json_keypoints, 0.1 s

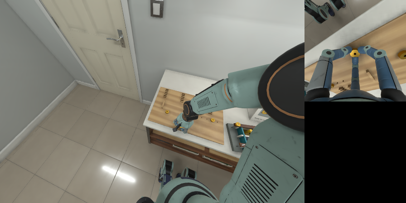R 311 129 824, 1 0 -100, 87 50 1, 19, tips 0 -18 146, 14 8 145, -16 9 146. Base. Head 19 58. Camera 40 233 1473, 51 18 -84, 33 -94 0
{"arm": {"points": [310.3, 129.0, 943.6, 294.5, 119.4, 823.4, 328.2, 139.0, 823.8], "thumb": [0.0, -18.1, 145.5], "index": [14.4, 7.5, 145.3], "middle": [-15.6, 9.2, 145.7]}, "base": [0.0, 0.0, 0.000], "head": [0.337, 1.004]}

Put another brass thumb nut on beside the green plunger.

{"arm": {"points": [310.3, 129.0, 958.6, 301.4, 123.5, 838.5, 321.2, 134.9, 838.7], "thumb": [0.0, 2.9, 134.5], "index": [-11.6, -6.5, 127.3], "middle": [10.4, -6.8, 127.7]}, "base": [-0.1, -0.1, 0.000]}
